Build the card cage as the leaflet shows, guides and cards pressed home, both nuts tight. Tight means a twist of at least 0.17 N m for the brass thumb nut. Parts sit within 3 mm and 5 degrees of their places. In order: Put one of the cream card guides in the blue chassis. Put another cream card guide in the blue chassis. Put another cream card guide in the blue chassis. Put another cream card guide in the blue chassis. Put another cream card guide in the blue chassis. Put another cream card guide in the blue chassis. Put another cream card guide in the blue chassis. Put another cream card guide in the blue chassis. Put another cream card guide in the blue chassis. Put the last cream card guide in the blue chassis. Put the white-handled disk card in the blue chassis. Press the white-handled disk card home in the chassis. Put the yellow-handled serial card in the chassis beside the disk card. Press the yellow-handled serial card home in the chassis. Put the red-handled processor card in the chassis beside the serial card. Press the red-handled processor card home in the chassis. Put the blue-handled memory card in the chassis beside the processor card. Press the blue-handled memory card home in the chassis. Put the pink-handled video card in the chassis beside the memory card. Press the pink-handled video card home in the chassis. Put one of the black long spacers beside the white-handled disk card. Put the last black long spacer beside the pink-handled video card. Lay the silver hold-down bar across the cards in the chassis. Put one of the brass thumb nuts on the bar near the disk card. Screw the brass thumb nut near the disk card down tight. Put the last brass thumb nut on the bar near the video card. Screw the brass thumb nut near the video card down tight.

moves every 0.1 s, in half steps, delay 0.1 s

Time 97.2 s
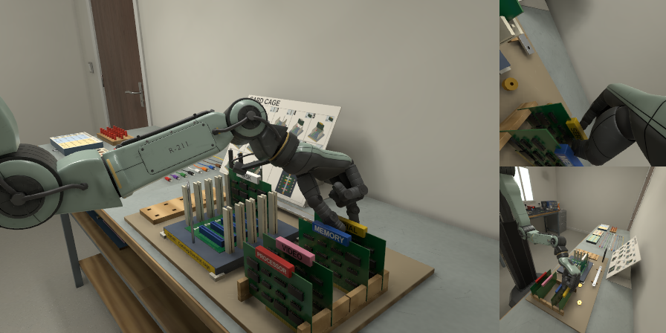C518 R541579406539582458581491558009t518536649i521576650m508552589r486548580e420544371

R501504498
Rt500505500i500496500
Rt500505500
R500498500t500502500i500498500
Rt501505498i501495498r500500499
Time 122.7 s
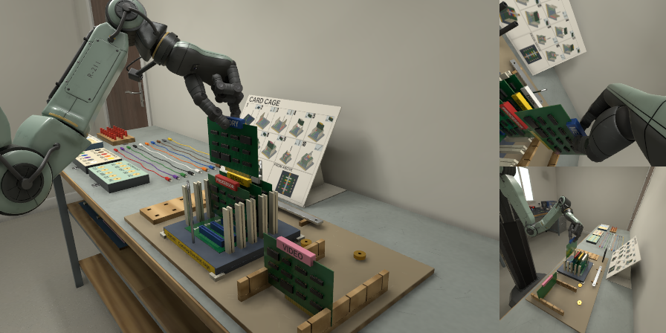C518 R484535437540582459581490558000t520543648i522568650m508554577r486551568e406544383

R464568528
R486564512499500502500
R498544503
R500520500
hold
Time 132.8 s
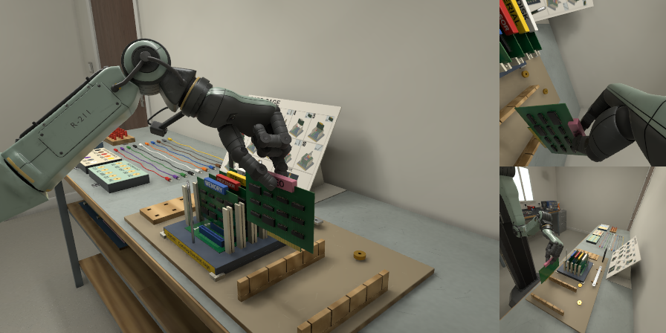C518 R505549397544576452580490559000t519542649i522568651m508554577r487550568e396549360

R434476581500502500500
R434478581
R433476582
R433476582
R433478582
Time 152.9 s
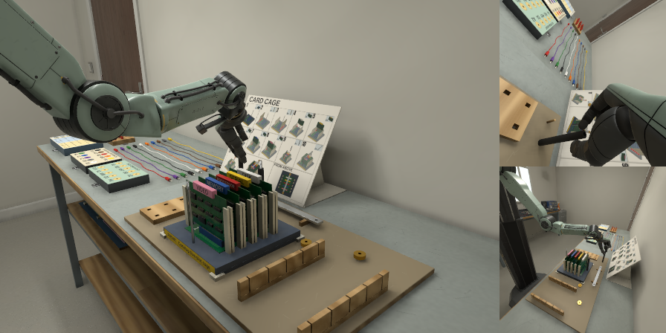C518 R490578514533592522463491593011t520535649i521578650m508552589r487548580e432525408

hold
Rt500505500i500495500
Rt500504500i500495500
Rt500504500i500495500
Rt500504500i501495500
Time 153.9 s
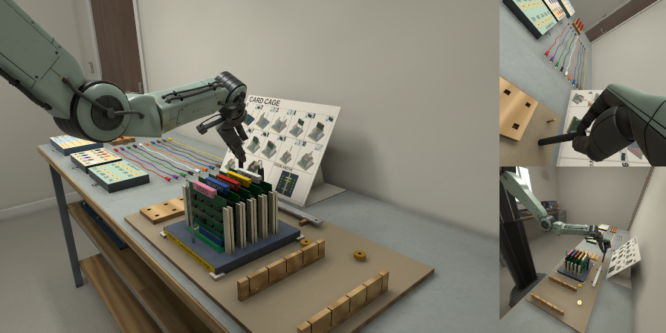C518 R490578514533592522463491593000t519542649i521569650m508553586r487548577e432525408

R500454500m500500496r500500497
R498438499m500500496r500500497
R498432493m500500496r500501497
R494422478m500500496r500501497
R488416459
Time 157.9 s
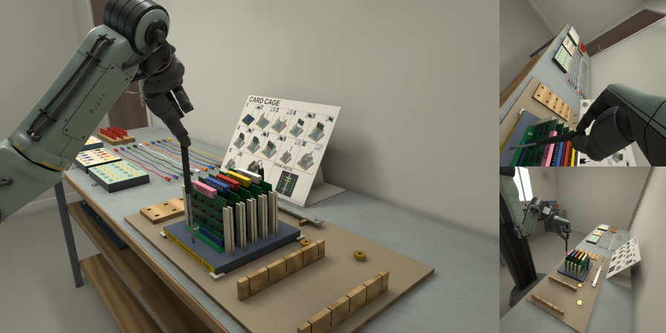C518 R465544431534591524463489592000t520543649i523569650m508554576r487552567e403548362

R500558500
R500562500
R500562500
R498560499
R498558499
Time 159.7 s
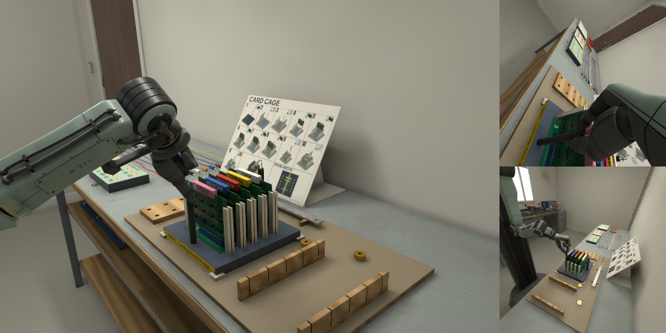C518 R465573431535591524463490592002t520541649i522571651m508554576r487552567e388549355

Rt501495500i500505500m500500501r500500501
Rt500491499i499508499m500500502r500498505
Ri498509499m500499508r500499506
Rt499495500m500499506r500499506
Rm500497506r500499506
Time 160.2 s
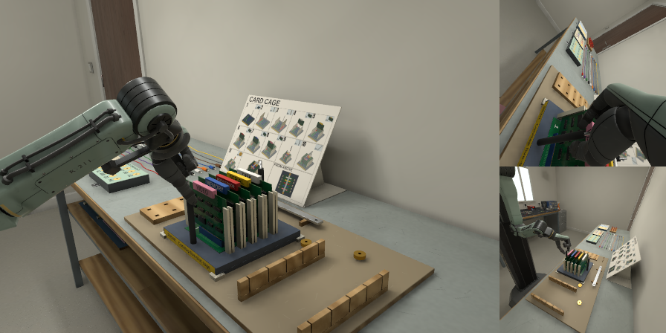C518 R465572431535591524463490592015t520533648i521580650m508553581r487551572e388549355

Rm500498505r500498505
R500486500m500499504r500498505
R500460500
R502436501i500499500m500501502
R503424502500502500500
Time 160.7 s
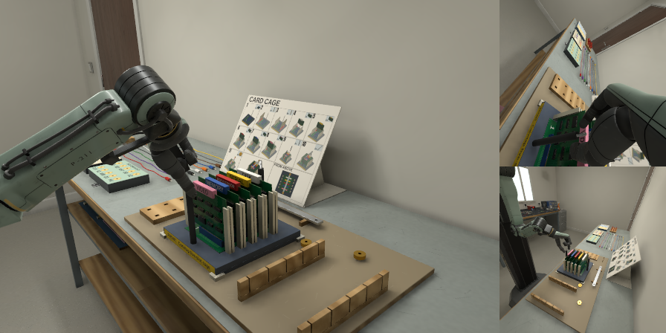C518 R465564431535591524463490592016t519531649i520581650m508551587r487548580e390549356

R521434518498514499500m500501502
R549460544497534498500
R569484564495550496500m500501501
R579500572495556496500
R582508571496556495500
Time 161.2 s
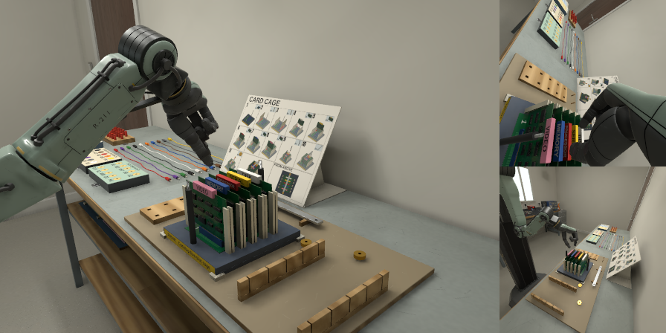C518 R477555441541591510491493599016t519531649i520581650m508552589r487548580e400548362

R582508571496556492500
R580508570496556492500
R582508571498554493500
R578510569498552493500
R572512564495548494500
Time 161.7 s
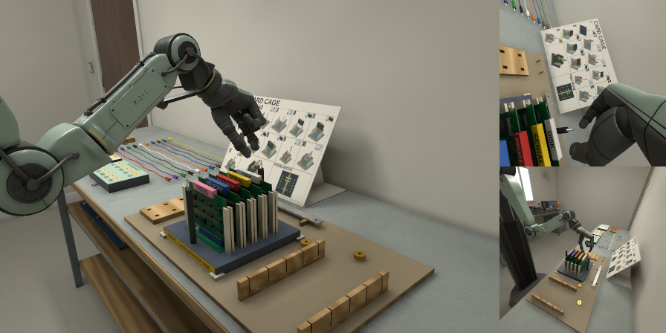C518 R502557461542588480547497588016t519531649i520581650m508552589r487548580e416542385

R567514558495544494500
R557524548498538493500
R546534539499530494500
R542540537498528496500
R536558529498522496500
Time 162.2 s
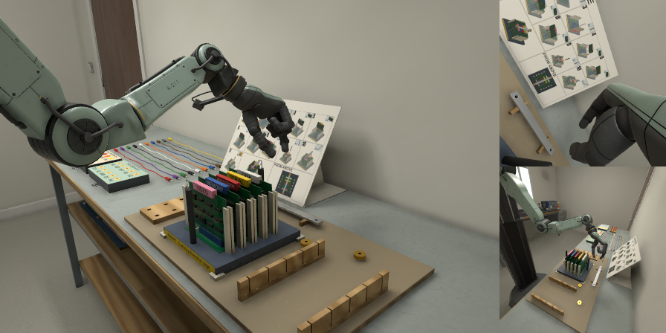C518 R517564473535586463575498566016t519531649i520581650m508552589r487548580e426530404

R527578520500516497500
R516586512500510497500
R506580505
R500572500
R498558499
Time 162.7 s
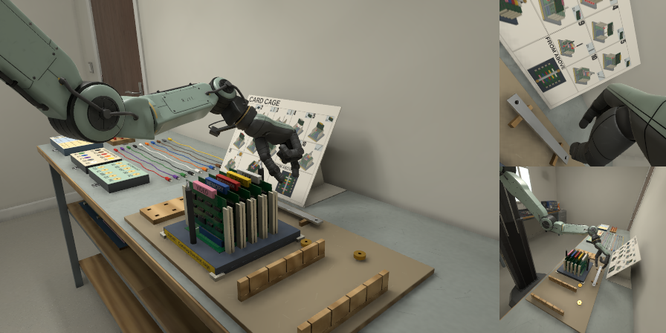C518 R521582476533585459580497559016t519531649i520581650m508552589r487548580e429525409

R498538499
hold
R500504497
hold
hold
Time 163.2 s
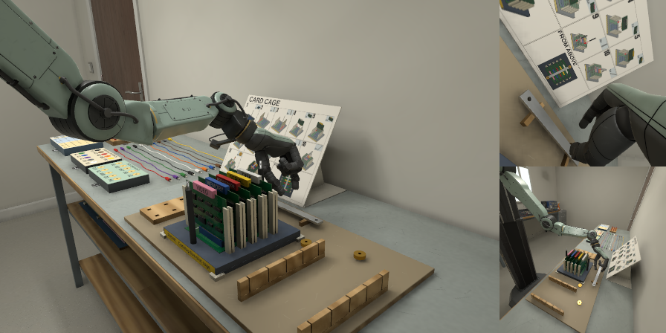C518 R521589476533585460580497560016t519531649i520581650m508552589r487548580e430525409

R500520500
R500540500
R500548500
R500546503
R500540500
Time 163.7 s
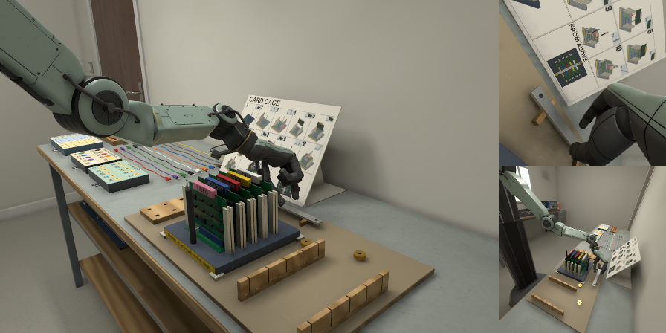C518 R521599476533585459580497560016t519531649i520581650m508552589r487548580e432522412

R500530500
R500516500
hold
R500500500
hold
Rt500502500i500499500
Rt500505500i500496500
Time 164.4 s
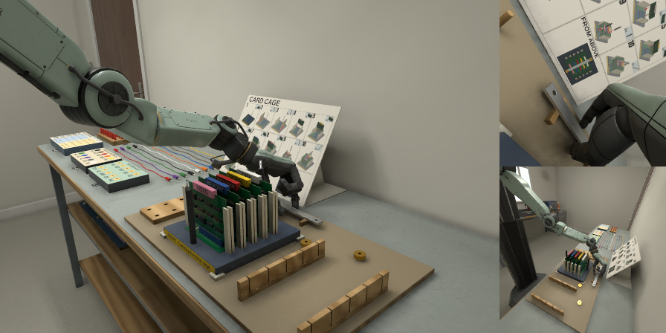C518 R521603476533585460580497560016t519531649i520581650m508552589r487548580e433520414

Rt500505500
Rt500505500i500495500
Rt500505500i500495500
Rt500504500i501495500
Rt500502500i500499500
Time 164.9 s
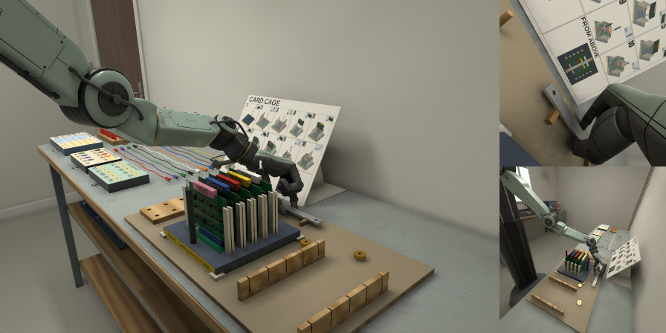C518 R521603476533585460580497560006t520538649i521575650m508552589r487548580e433520414

Rt500505498i501495498m500500499r500500499
Rt501511496i502489496m500500497r500500497
Rt501515495i502485495m500500496r500500496
R500496500m500500496r500500496
R500476500m500500496r500500496
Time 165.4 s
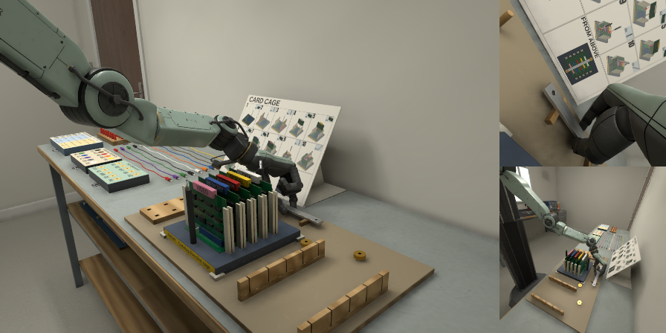C518 R521603476533585460580497560004t520540648i521573649m508552586r487548576e433520414

R500450500m500500496r500500497
R500428500t502514496m500500496r500501497
R500412500m500500496r500501497
R498404499
R498402499m500500496r500501497
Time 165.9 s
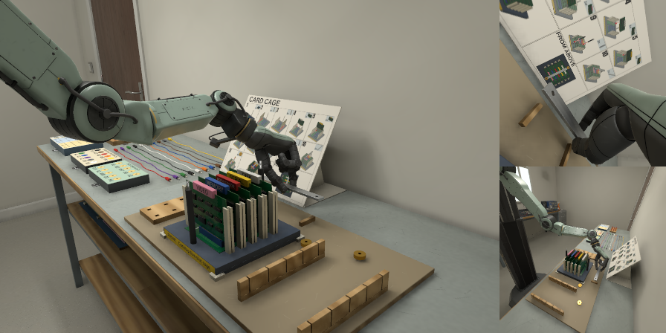C518 R521583476534585460580497560004t520540648i521573649m508553579r487549571e429526408

R493412492499492502500
R485426486499482502500
R477436480498476499500m500502499r500501498
R472448474498468499500
R464462468499460502500
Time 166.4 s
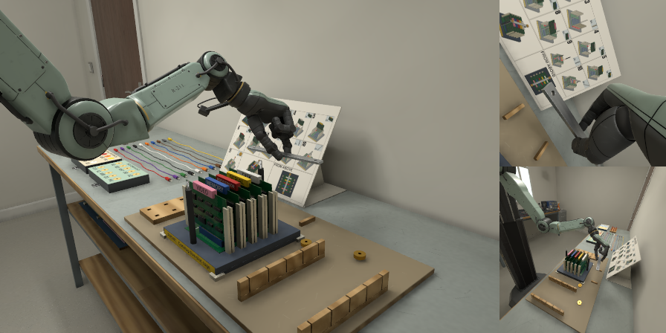C518 R516563473541585467567497574005t520540648i521573649m508554576r487551567e425533400

R459474464499454502500
R456482459500448500500
R454492455500444500500
R452498454499442502500
R452502454499442502500
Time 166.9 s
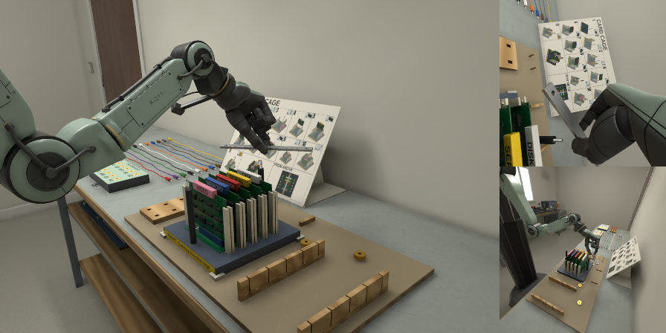C518 R504558463552585491522497597005t520540648i521573649m508554576r487551567e416543382

R454504455500442500500
R454504458499442502500
R455504456499442502500
R455504456499442502500
R457504458499444502500
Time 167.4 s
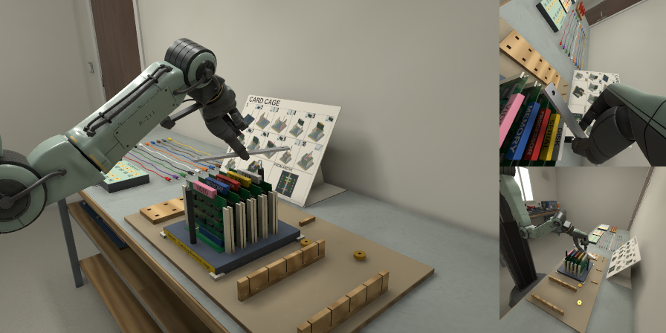C518 R490558452550584520467497594005t520540648i521573649m508554576r487551567e412546370

R463510462499450502500
R473522472498462503500
R485524484499478504500
R495514494
R498506499499498502500
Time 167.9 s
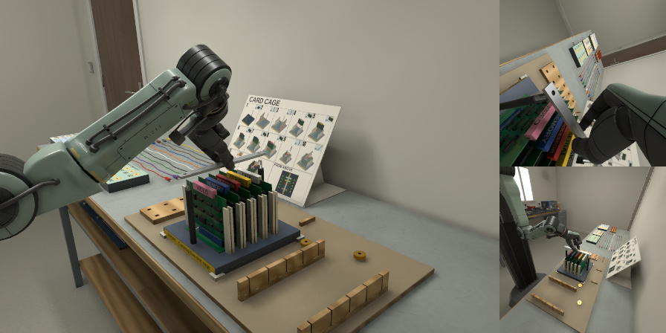C518 R483562446541585534441497580005t520540648i521573649m508554576r487551567e412546368

hold
hold
R506500499499502502500
R511500498498504503500
R508500499
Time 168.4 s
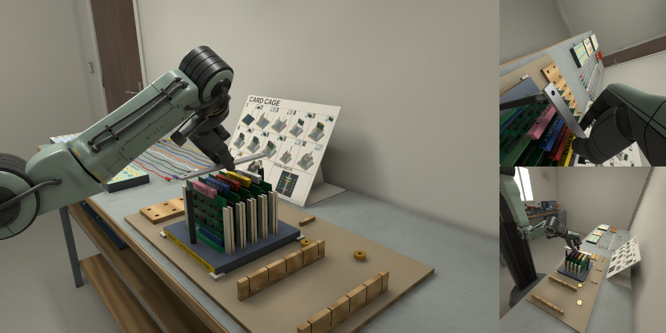C518 R484562446540586532441497581005t520540648i521573649m508554576r487551567e413546368

hold
hold
hold
R498504499
R500506500503498500500
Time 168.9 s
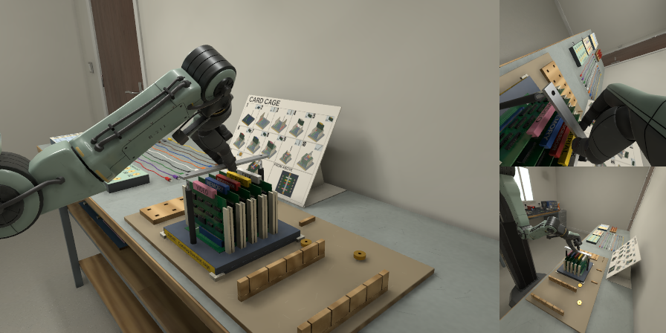C518 R485563446540586532442497581005t520540648i521573649m508554576r487551567e413546368

R499508502
R500506500
R500506500
R500508500
hold
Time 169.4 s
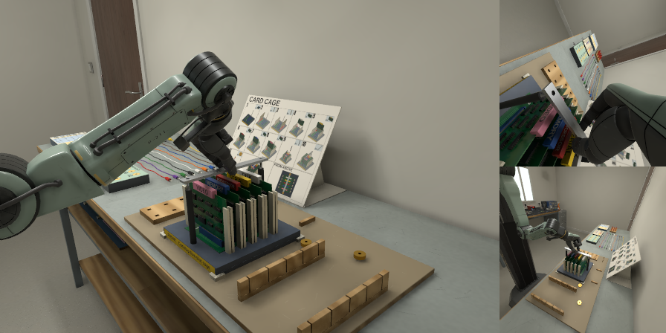C518 R485565446540585533441496581005t520540648i521573649m508554576r487551567e412546368

hold
hold
R500504500
R500510500
R498512499
R498510499
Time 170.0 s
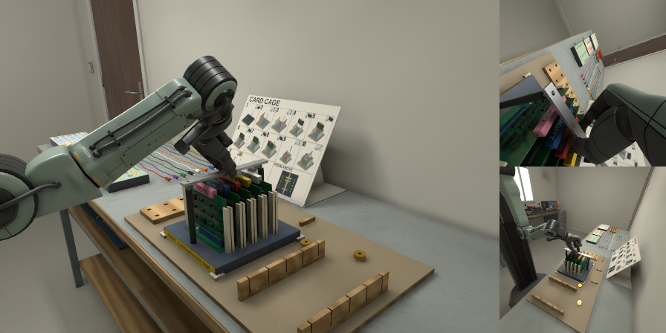C518 R485566446540585533441496581005t520540648i521573649m508554576r487551567e412546367

R500506500
Rt504514496i502487496r500501500
hold
hold
Rt502507498i501493498
Rt499500500i500499500r500499500
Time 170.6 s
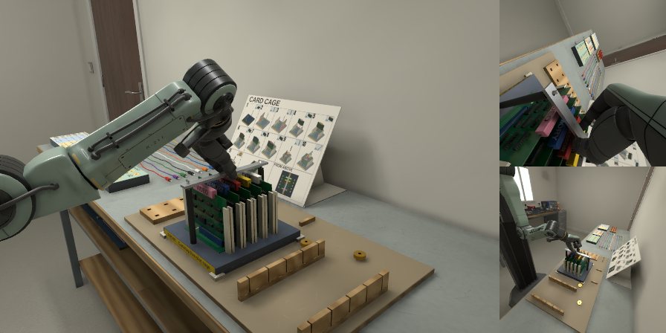C518 R485567446540585533441496581005t519540648i521573650m508554576r487552567e412546367

Rt500499500i500501500
R500506500t500499500
Rt500499500i500501500
Rt501498500i500501500
Rt501494500i500505500m500500501r500500501
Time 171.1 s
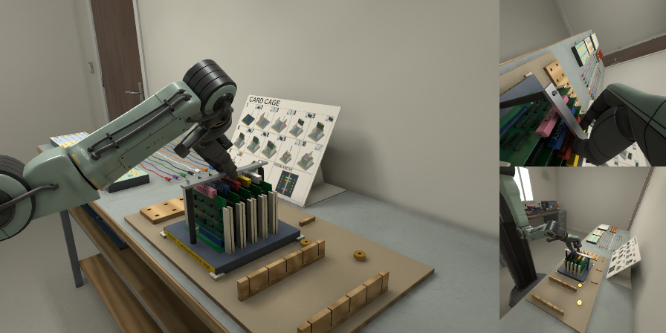C518 R485567446540585534441496581007t518539648i521575650m508555576r487551567e412546367

Rt501492500i499507500m500501504r500498506
Rt502491501i499508500m500498508r500497507
Rt503492501i499507500m500496507r500498508
R500492500t503493502i499505501m499498507r500500506
R501468498t503497502i500499501m499500506r500500505
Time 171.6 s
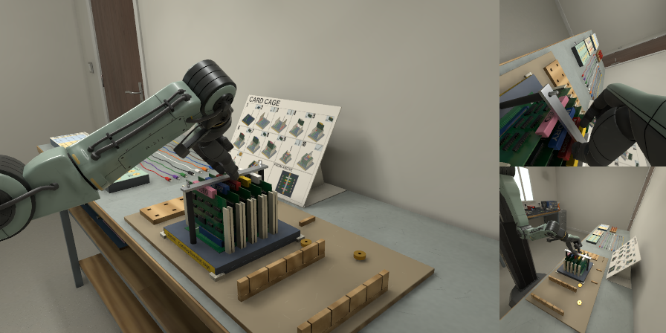C518 R484566446540585533441496581019t519530648i520584650m508551585r487548577e412546367

R503452500t501507499i501496499m500501504r500500502
R500450500t501515497i502488497m500501498r500501498
R497464500t500501500i500499500m500500501r500500501
R499482502t500502500i500497500m500500501r500500501
R502496501t500505499i501494499m500500498r500500498
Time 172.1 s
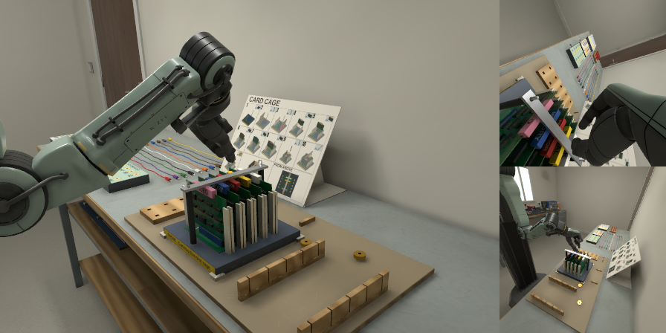C518 R484556446540585533441496581011t520536648i521579649m508552588r487548579e415545369

Rt499496501i499501501m500500502r500500501
Rm500500502
Rt499492501
Ri500502500
Rt500494501i500507501m499501505
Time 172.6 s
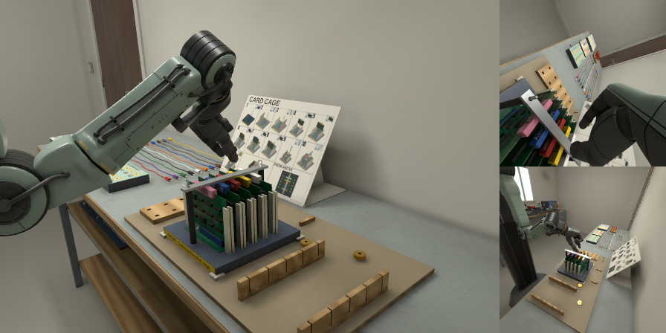C518 R484556446540585533441496581015t519532649i520581650m508552589r487548580e415545369

Rt500483503i502519503m498506527
Rt500468501i505532501m498533551
Rt501465498i506529499m501560551
Rt501475497i507522497m502559531
Rt500485497i506514497m501540509
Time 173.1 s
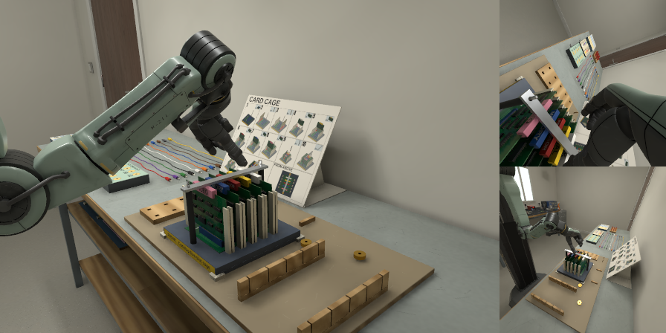C518 R485556446540585533441496581089t520497650i526615652m507596647r487548580e415545369

Rm501520500
hold
hold
R510494497500508503500t500506501i500498500m500497500
R518490496500518507500t500509501i500495501m500493500
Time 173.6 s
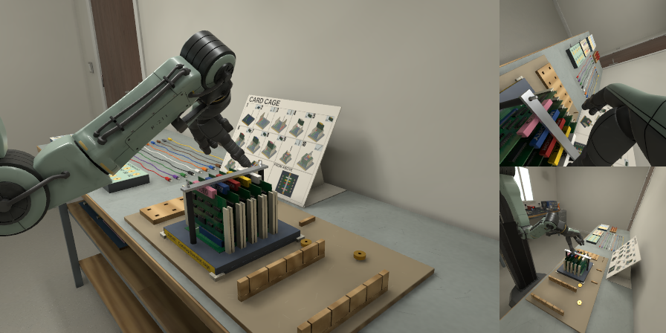C518 R485556446540586532443496582115t519489648i531624650m508625649r487548580e416545369

R524498495500524510500t500511501i500492501m500490501
R528510493502526511500t500511500i500493499m500490500
R528514493503528510500t500511500i500496498m500489500
R528514493503528510500t500511500m500489500
R528514493502528511500t500511500i501497499m500489500
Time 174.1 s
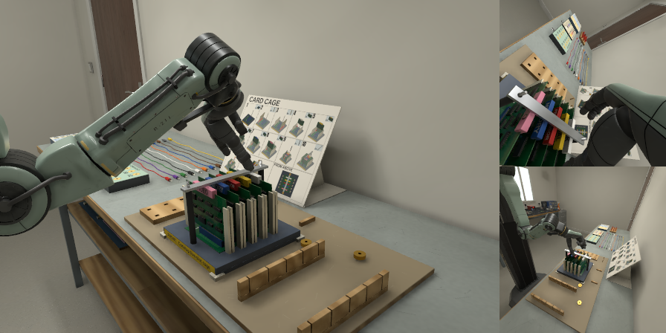C518 R492558444538589525464490593086t519505649i530611651m508610650r487548580e416545369

R528514493502528511500t500511500i500494500m500489500
R528514493501528508500t500510500i500491500m500489500
R528514493501526508500t500509500i500489500m500489500
R528514493502526511500t500508500i500489500m500489500
R529514494502528511500t500508500i500489500m500490500
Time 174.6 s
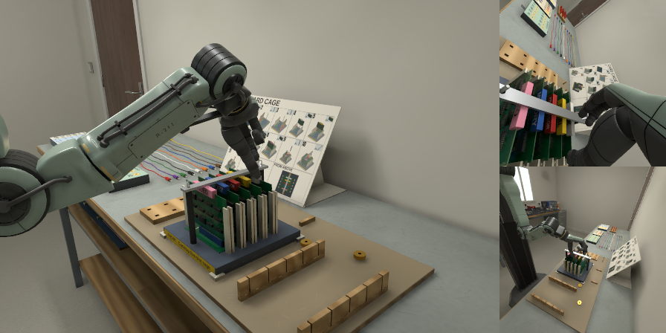C518 R500562441533593515493486599053t519522649i531598650m508590650r487548580e417545369

R529514494503528510500t500506500i500490500m500495500
R528512493501528508500t500502500i500489500m500497500
R528512493500528510500t500502500i500494500
R528512493502526511500t500500499i500499500
R528514493503526510500t500506499i500498499m500496499r500500499
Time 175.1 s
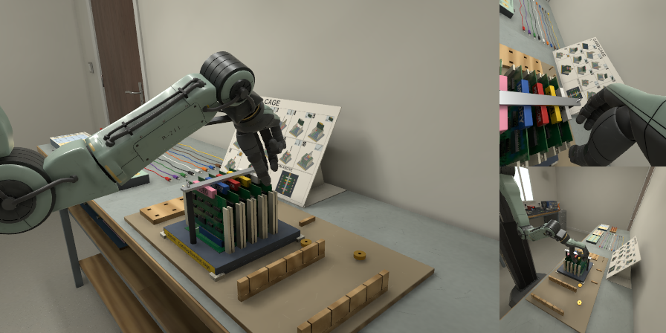C518 R508566439526596509521485597038t519528649i531585650m508584650r487548580e419544369

R530514493501528508500t500501500m500499500r499500500
R530514493500528510500t500506499i500495499m500497499r500500498
R528514493502528511500t500498500i500500501m500502500r500500501
R528514493503528510500
R529514492501526508500t500497501m500502501r500500501
